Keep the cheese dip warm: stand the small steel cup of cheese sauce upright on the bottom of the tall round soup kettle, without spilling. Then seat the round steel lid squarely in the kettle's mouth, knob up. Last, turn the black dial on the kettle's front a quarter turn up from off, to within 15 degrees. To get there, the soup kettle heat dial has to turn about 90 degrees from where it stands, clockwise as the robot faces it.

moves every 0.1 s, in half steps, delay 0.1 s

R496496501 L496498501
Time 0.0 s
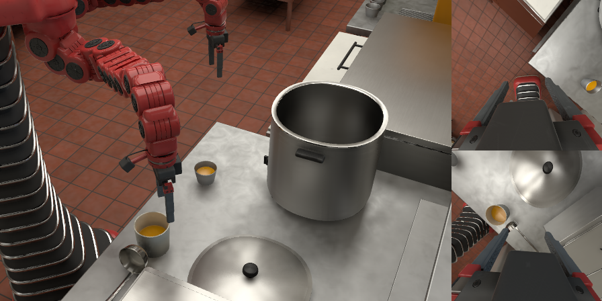C539 R469740483500600500534500406080e449676527 L493756671500600500534500406080e445686687

R496492501 L496494501
R496480501e502482499 L496480501e504482499
R496462501e502466499 L496462501e504464499
R496444501e502448499 L496444501e504446499
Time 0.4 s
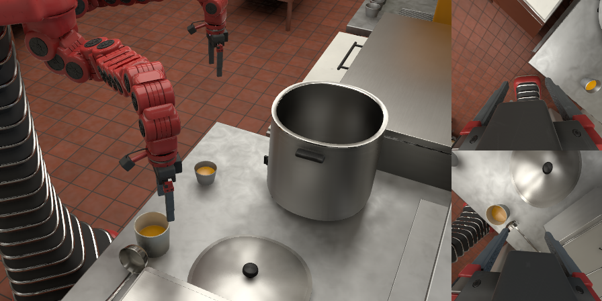C539 R469738483500600500534500406080e449676527 L493754671500600500534500406080e445686687

R494434502e502438499 L496434501e504438499
R496430501e502434499 L496430501e504436499
R496432501e502436499 L498434501e504438499
R497438503e502442499 L496440501e504442499
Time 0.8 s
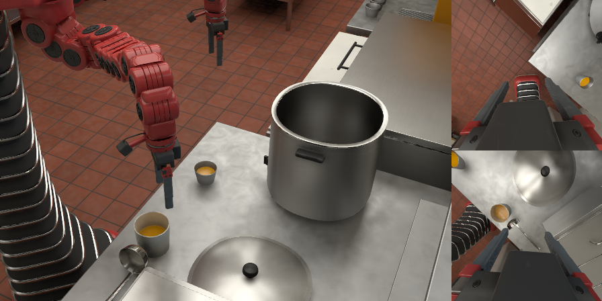C539 R469726483500600500534500406080e449663527 L493742671500600500534500406080e445673687

R497446503e503448501 L496446501e504448499
R497458503e503456501 L496458501e504452499
R496474501 L496474501
hold
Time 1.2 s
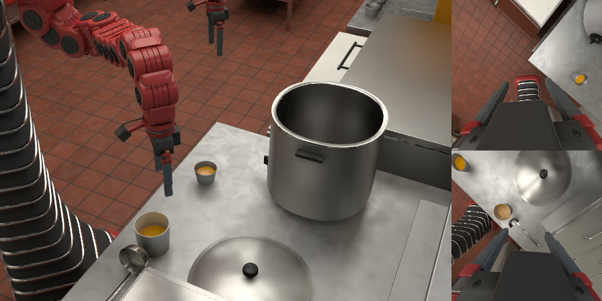C539 R469718483500600500534500406080e449655527 L493734671500600500534500406080e445664687

hold
hold
hold
hold
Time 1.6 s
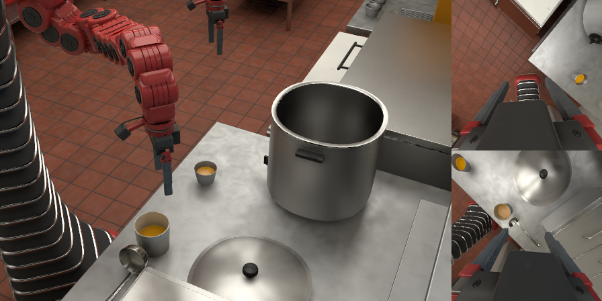C539 R469718483500600500534500406080e449655527 L493734671500600500533500406080e445664687

R507498519499496498464 L505494496501504496500
R520500538499490498500 L514490486499508490500
R538502565499482498500 L529484475498516484500e500508487
R551504586497476499500 L540478469498520477500
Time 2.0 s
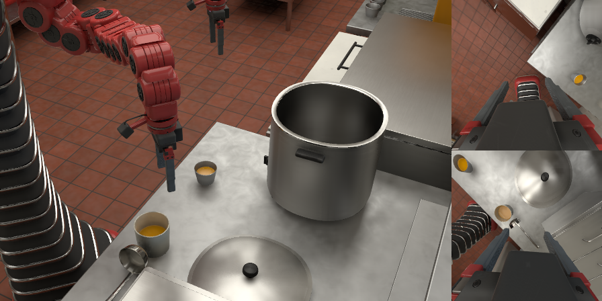C539 R471718487501600500537500407069e450656530 L494733669503600500531499405080e445664686

R564506605497472499500 L548474462499524473500e497516480
R569508612497468499500 L552470461498526469500
R570508615499468498500 L557466463498524463500
R567506612499468498500 L555464470498520463500
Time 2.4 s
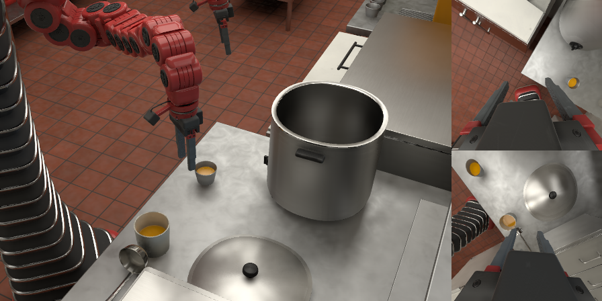C539 R482720504502600499552498415044e456659545 L503729663519598497516494401080e444666683

R554506593499474498500 L540472488497512467500
R542504572500480500500 L526478501497508473500
R530504555500484500500 L521480505498506475500
R529502551500486500500 L517482507498504477500e482588466
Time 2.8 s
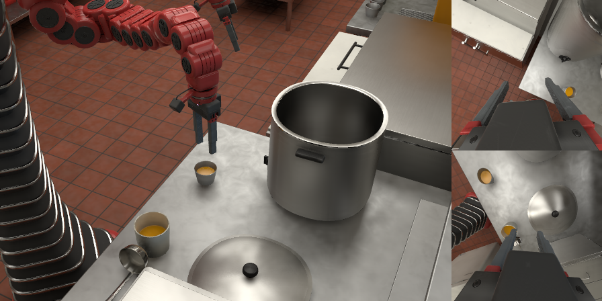C539 R493722521503600498565497424044e462661560 L511724661538592494506491401080e440668684

R532504556499484498500e516504545 L507492521498498482500e483618438
R539502569499482498500 L491512546495490487500e477640415
R543504574497478499500 L475540579497480491500e465632413
R552506588499476498500 L455562594496474495500e461614414
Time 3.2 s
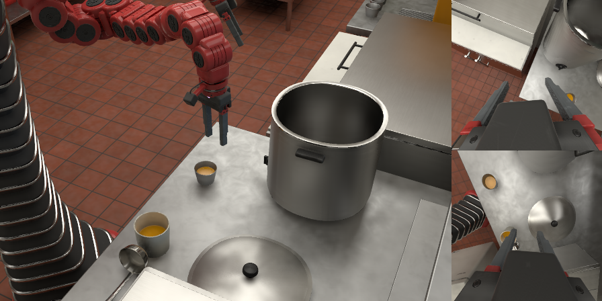C539 R499722530504600498572496430044e464661566 L514721662547588492503489401080e438678678

R558508600499472498500 L435576599498474501500e463596426
R566506610497470497500 L429572588501476504500e474580443
R568506616497468497500 L420576581505478509500e478566461
R571508617499468496500 L421574570504478511500
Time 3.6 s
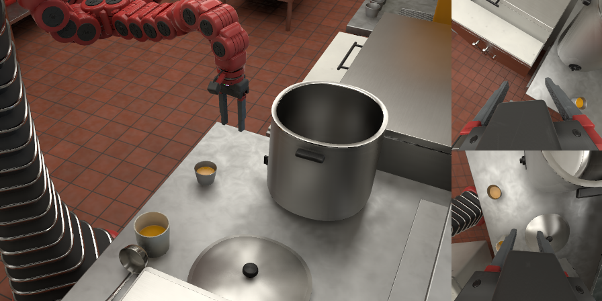C539 R510724547505600498583495444044e468663578 L504733678549587497518486403080e431696665

R571508617499468496500 L424568563504480511500
R571506617499466496500 L437554550503484509500
R570506615499466496500 L452540538503488508500
R568504610499468496500 L468524524
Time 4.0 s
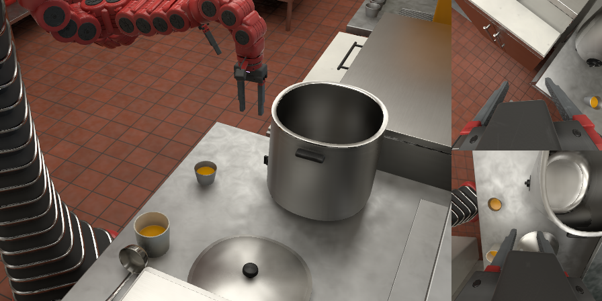C539 R525727570507600498593493464044e475664593 L491745689544590503530489405080e426706661

R564506603499472496500 L481510513501496504500
R553504585499476496500 Le500494500
R540500565499482496500e523500524
R520500540501488497500e514510510
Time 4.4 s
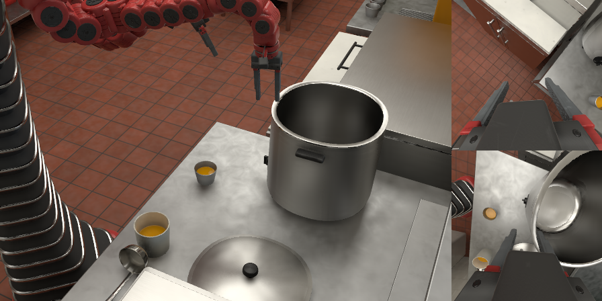C539 R535728586508600498597492479044e481661599 L489747691542590504531490406080e425706661

R509498518e510514499
Re506506498
L498498501
hold
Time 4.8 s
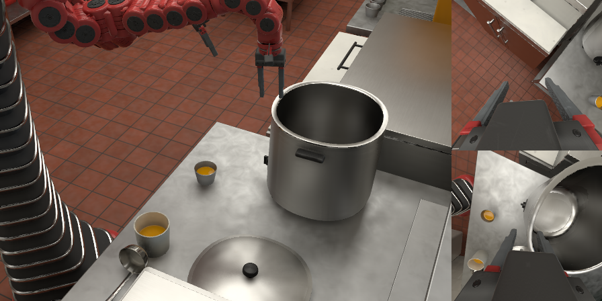C539 R536728588508600499598491482044e482663600 L489747691542590504531490406080e425706661

hold
hold
hold
R493494505 L494496502
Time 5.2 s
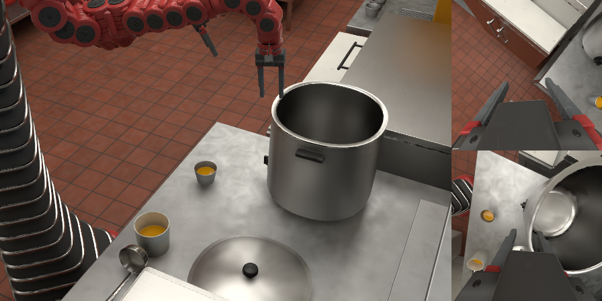C539 R536728588509600499598491482044e482663599 L489747691542590504531490406080e425706661

hold
L494496502
hold
hold
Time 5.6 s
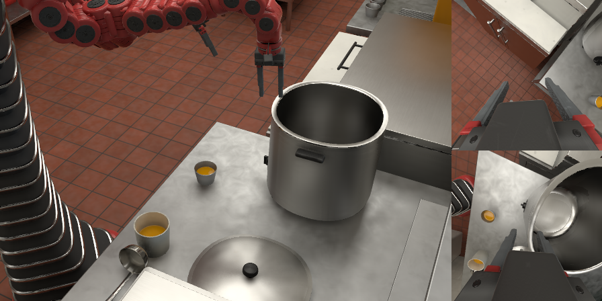C539 R536728589509600499598491482044e481663600 L489747691542590504531490406080e425706661

R497512499
R499530498
R500548500
R500554500
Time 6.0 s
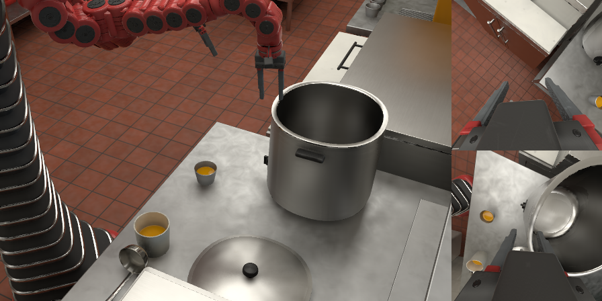C539 R537731589509600499598491482044e482665600 L489747691542590504531490406080e425706661

R500552500
R500542500
R498526501
hold
